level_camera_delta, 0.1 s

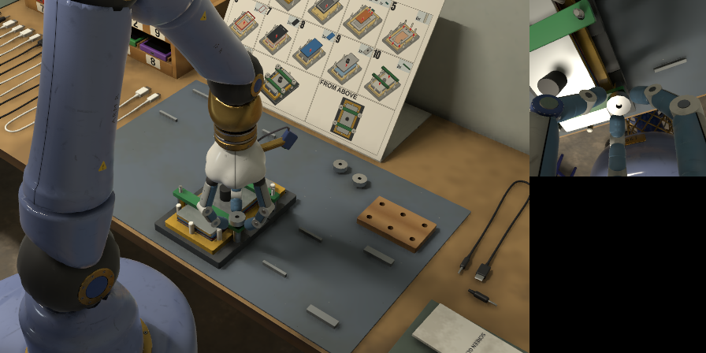R -26 799 838, 0 100 0, 1 0 -100, 29, tips 0 -22 146, 20 12 146, -19 10 145. Base. Camera 865, 1 65 76, 100 -2 0

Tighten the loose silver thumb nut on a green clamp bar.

R500500500500454500505t500498500i501501500m497502502 B500500500
